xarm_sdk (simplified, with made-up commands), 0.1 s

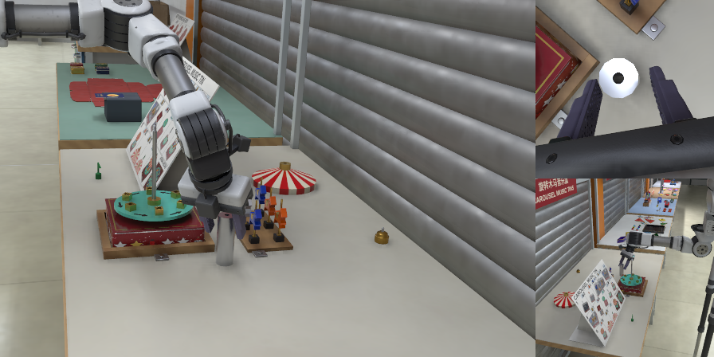R 748 -209 72, 29 40 -87, 81 -59 0, 49. Base. Camera 496 -1214 509, 29 90 -31, 96 -28 7
arm.set_servo_cartesian([747.8, -208.8, 71.5, 179.9, -29.7, 53.7])
arm.set_gripper_position(382)
base.move(0.0, 0.0, 0.0)

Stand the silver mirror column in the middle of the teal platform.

arm.set_servo_cartesian([750.7, -204.3, 63.4, 179.9, -29.8, 53.7])
base.move(-0.1, 0.0, 0.0)
